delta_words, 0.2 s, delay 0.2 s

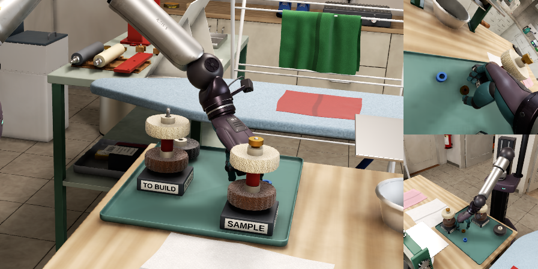R 111 539 1277, 0 100 0, 67 0 -74, 39, tips 15 20 124, 24 74 125, 6 74 125, -10 40 66, -21 39 60. Camera 587, 2 33 94, 100 -5 0

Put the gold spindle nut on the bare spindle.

R left 1 down 24 near 1 close 1t500500500i500500500m500500500r500500500l500500500
